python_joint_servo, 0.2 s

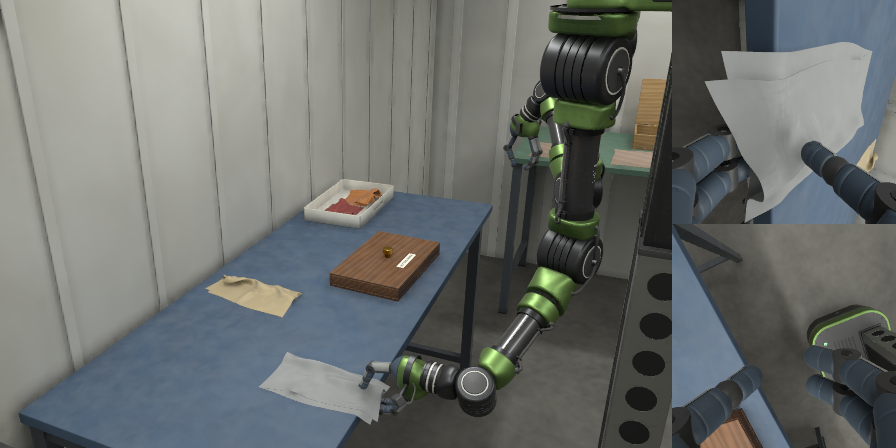R joints 64 -3 135 28 -102 147, 278 -509 1129, -1 0 -100, -95 30 1, 30, tips 0 -24 146, 12 23 147, -12 23 147. L joints 66 -12 74 101 -74 60, 399 427 874, 78 -7 -62, 62 -5 79, 25, tips 0 21 145, 12 -21 146, -12 -20 146. Torso joints 783. Base. Camera 2 1425 1690, 40 -84 -38, -91 -42 -1
right.servo_j([1.113, -0.046, 2.360, 0.488, -1.773, 2.564])
right.gripper.move(0.030)
right.move_thumb(0.000, -0.024, 0.146)
right.move_index(0.012, 0.023, 0.147)
right.move_middle(-0.012, 0.023, 0.147)
left.servo_j([1.152, -0.203, 1.284, 1.762, -1.290, 1.052])
left.gripper.move(0.025)
left.move_thumb(0.000, 0.021, 0.145)
left.move_index(0.012, -0.021, 0.146)
left.move_middle(-0.012, -0.020, 0.146)
torso.move(0.783)
base.move(0.000, 0.000, 0.000)

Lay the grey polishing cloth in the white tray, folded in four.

left.servo_j([1.153, -0.204, 1.285, 1.762, -1.291, 1.052])
left.gripper.move(0.009)
left.move_thumb(0.000, 0.014, 0.143)
left.move_index(0.012, -0.015, 0.145)
left.move_middle(-0.012, -0.016, 0.145)
